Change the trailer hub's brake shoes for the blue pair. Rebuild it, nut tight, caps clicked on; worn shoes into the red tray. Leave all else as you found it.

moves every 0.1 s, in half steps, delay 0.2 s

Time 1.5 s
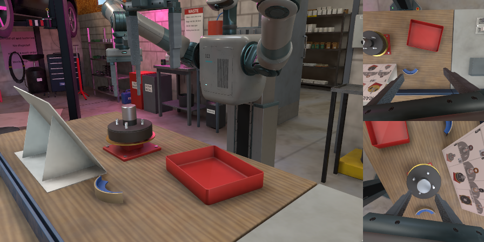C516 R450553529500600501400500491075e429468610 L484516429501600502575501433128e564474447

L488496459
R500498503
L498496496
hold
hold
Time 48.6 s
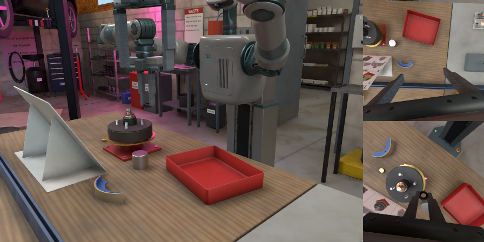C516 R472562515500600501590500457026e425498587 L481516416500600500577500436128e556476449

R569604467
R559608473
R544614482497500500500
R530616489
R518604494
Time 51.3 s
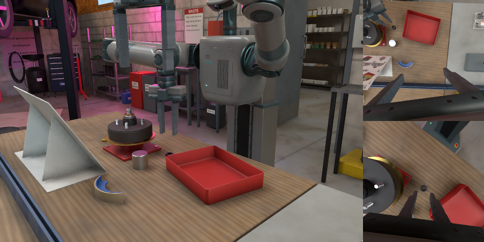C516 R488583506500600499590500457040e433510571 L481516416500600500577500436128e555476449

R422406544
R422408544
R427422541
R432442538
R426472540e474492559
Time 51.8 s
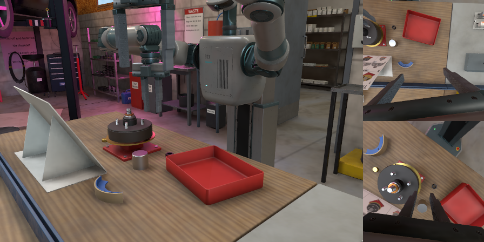C516 R473563514500600499590500457040e426500585 L481516416500600500577500436128e555476449

R415498546e469508565
R418524546e469522563
R431540539
R460552524
R483556512
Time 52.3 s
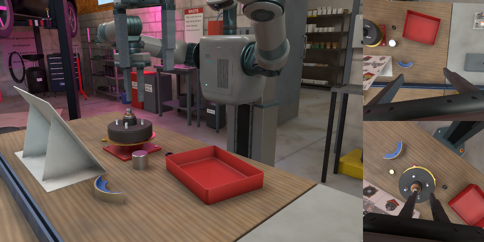C516 R456558523500600500591500458040e420498599 L481516416500600500577500436128e556476449

R497548503
R500534503
R500524503
R500520503
hold
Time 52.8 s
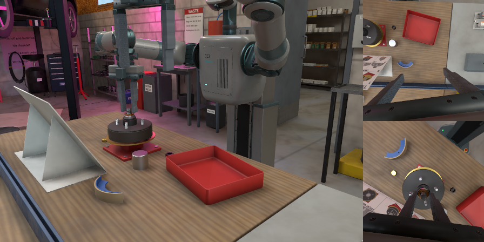C516 R451568525500600500591500458040e417505603 L481516416500600500577500436128e556476449

hold
hold
R500502503500500500460
hold
hold
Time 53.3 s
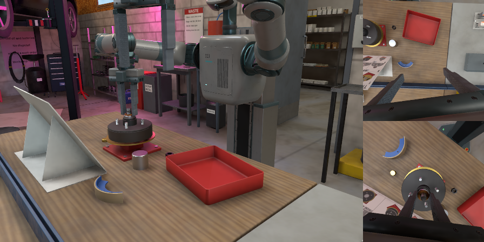C516 R451571525500600500590500457040e417507603 L481516416500600500577500436128e556476449

hold
R500500503
R500490503
R500476503
R503452503
R507436504
R527432502
R553438502
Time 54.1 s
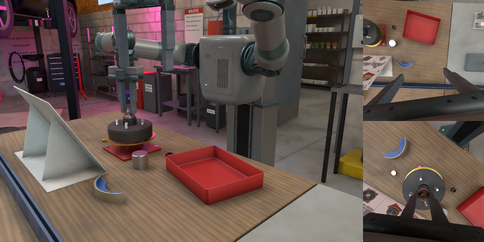C516 R451568525500600500591500457035e417505603 L481516416500600500577500436128e556476449

R582456501e521462465
R601474501e523470457
R600506502e521488453
R592538501e516512453
R587570502
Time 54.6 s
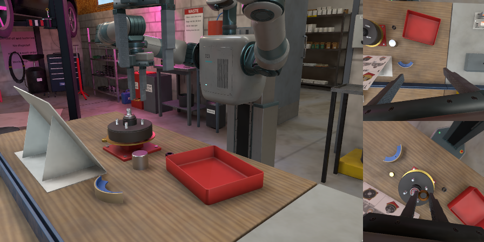C516 R462556525499600500590500457035e421496599 L481516416500600500577500436128e556476449

R590588502
R594596503
R595596501
R578592503
R556590502
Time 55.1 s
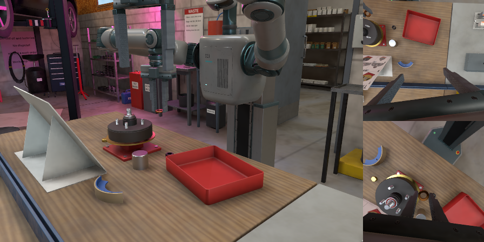C516 R482570525499600500590500457035e425502586 L481516416500600500577500436128e556476449

R529600503e509564474
R513612503
R503610503
R500594503
R500568503
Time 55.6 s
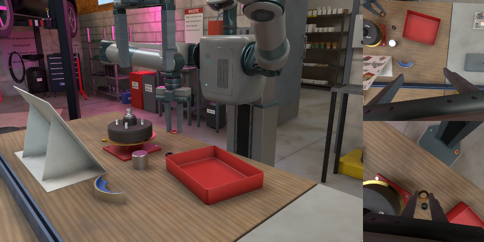C516 R494592525500600500590500457035e428515577 L481516416500600500577500436128e555476449

R502544501
R502522501
hold
hold
hold
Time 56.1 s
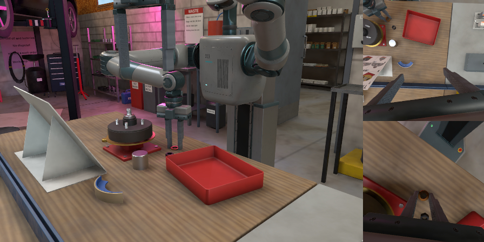C516 R494607525500600500591500457035e428525576 L481516416500600500577500436128e556476449

R500500503500500500527
hold
hold
hold
R500492503
R500476503
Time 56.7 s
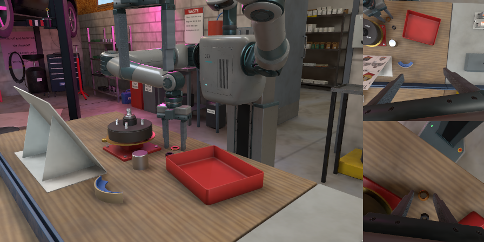C516 R494607525500600500591500457062e428525576 L481516416500600500577500436128e555476449

R500446503
R500412503
R500388503
R500376503
R492382504e500420516
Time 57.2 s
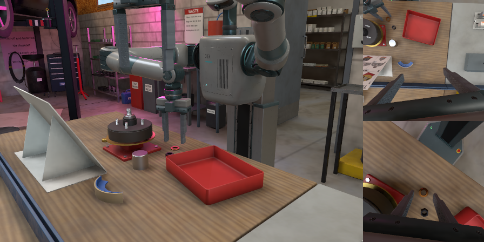C516 R494597525500600500591500457062e428520577 L481516416500600500577500436128e555476449

R476398504
R451410503
R427412504
R411410504
R404408503
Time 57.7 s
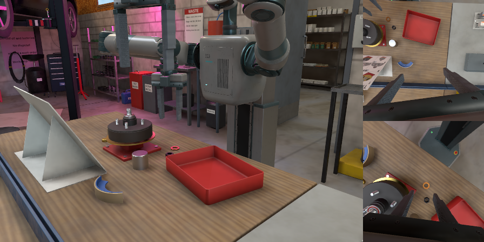C516 R489574525500600500591500458062e427504581 L481516416500600500577500436128e555476449

R405418505
R411434504
R410462506
R400490505e480508546
R401520504e478524542
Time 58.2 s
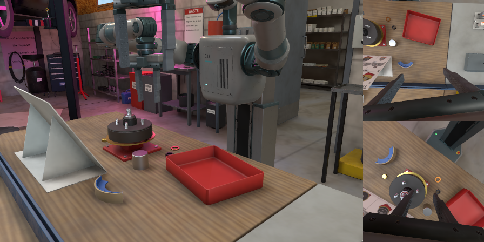C516 R469557525501600500591499458062e422497595 L481516416500600500577500436128e556476449

R418542505e480534533
R448556503
R475566502
R493562502
R500550503
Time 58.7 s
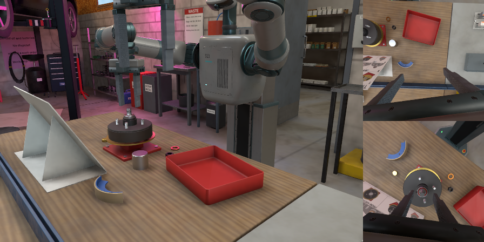C516 R451564525501600500591499458062e418501603 L481516416500600500577500436128e556476449

R500530503
hold
hold
hold
R502498501500500500460
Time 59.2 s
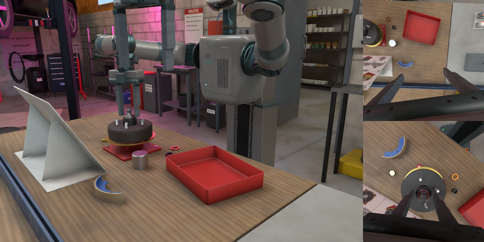C516 R451572525500600500591500458062e417507603 L481516416500600500577500436128e556476449

R502498501500500500460
R502498501500500500460
R500498503500500500490
R500496503500500500490
R500482503500500500490
R500462503
R503434503
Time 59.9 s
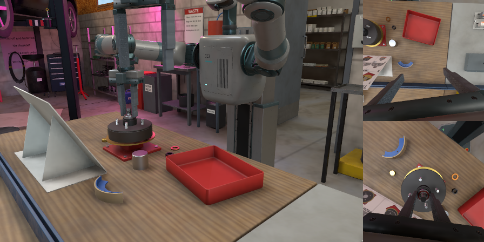C516 R451572525500600500591500458041e417507603 L481516416500600500577500436128e556476449

R502416507
R505418525
R508432550e497460541
R512454580
R512472598
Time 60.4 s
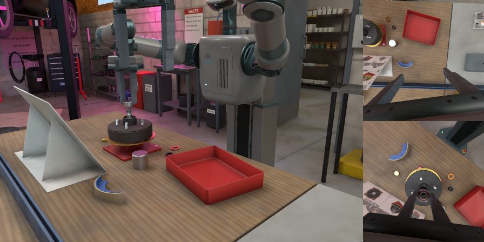C516 R451558527500600500591500457041e418500604 L481516416500600500577500436128e556476449

R512500595
R511528584
R511560577
R510584579e481550567
R511598584
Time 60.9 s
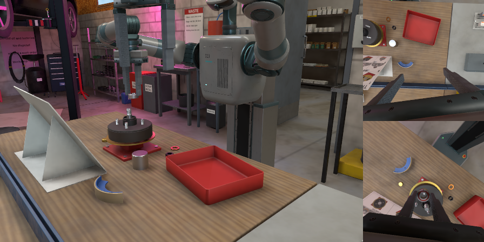C516 R453557545500600499591500458041e415498619 L481515417500600500577500436128e556476449

R512600586
R511604574
R508610559
R507618545e495576535
R506618536e496574530
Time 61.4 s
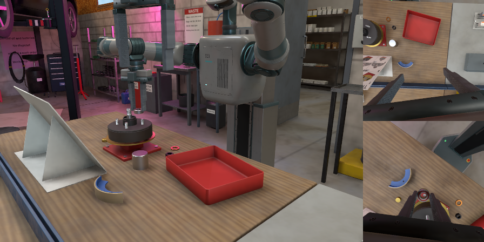C516 R455578562500600500591500458041e411510633 L481515417500600500577500436128e556476449

R505604525e499564520
R504584517
R504560508
R502538504
R502520501
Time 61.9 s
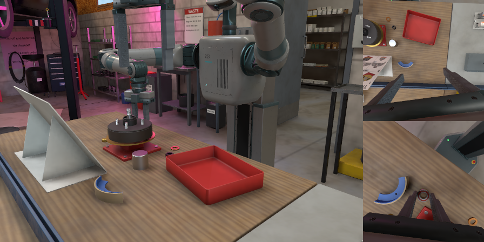C516 R456601568500600500591500458041e410525639 L481516417500600500577500436128e555476449

R502506501
hold
hold
R502502501500500500534
hold
hold
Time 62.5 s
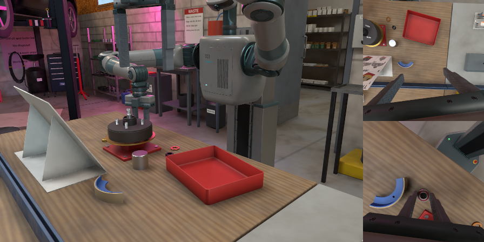C516 R456605568500600500591500458041e411528639 L481516417500600500577500436128e555476449

hold
R502496501
R502480501
R502460501
R501428496499504502500
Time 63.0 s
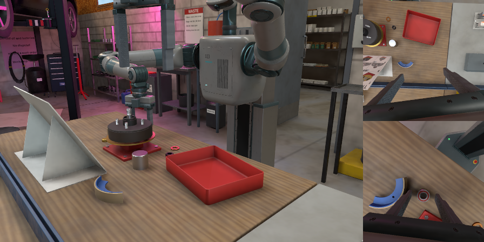C516 R456605568500600500591500458075e411529639 L481516417500600500577500436128e555476449

R499402489500506500500
R499384479500512500500e501426480
R497378466500518500500e503418471
R495382446500524500500
R493390430500526500500
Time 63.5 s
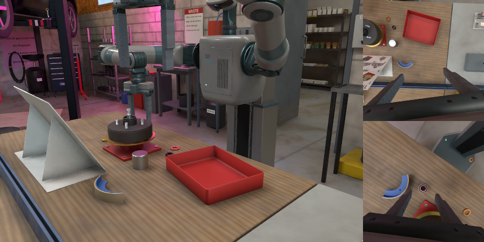C516 R455587566500600500588500453075e411519638 L481515417500600500577500436128e555476449

R491394417500528500500
R491398414500528500500
R493408421500528500500
R493424427498524499500e520450436
R491454420498522499500
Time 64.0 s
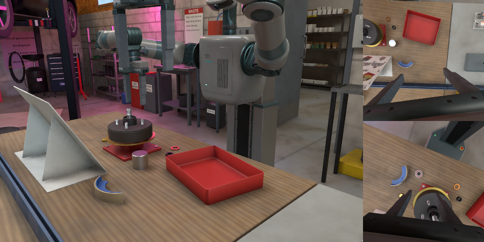C516 R454564550500600500577500436075e413503625 L481516416500600500577500436128e555476449

R489484407499520502500
R490518406499518502500
R491540417499514502500
R493566445
R496584473
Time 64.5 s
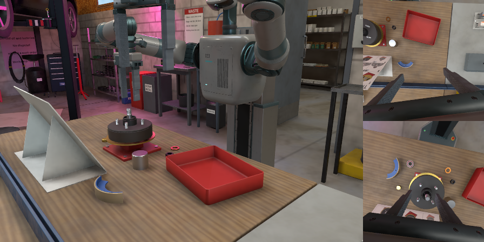C516 R452558531500600500566500425075e417497609 L481516416500600500577500436128e556476449

R499592494
R500584503e494548495
R500562503
R500542503
R500520503
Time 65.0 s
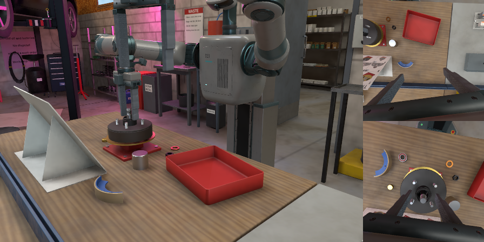C516 R451575525500600500564500423075e417507603 L481516416500600500577500436128e556476449

R500508503500502500500
hold
hold
hold
R502498504500500500460
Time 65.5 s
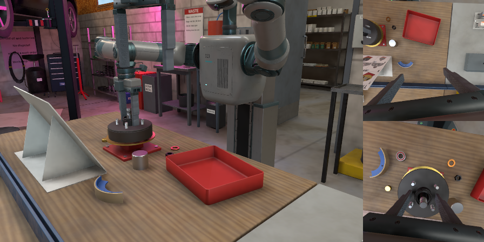C516 R451579525500600500564500423075e416510603 L481516416500600500577500436128e556476449

R502498504500500500460
R500498503500500500460
R502498501500500500490
R502496501500500500490
R502490501498500499490
R502484501
R502478501
R502472501
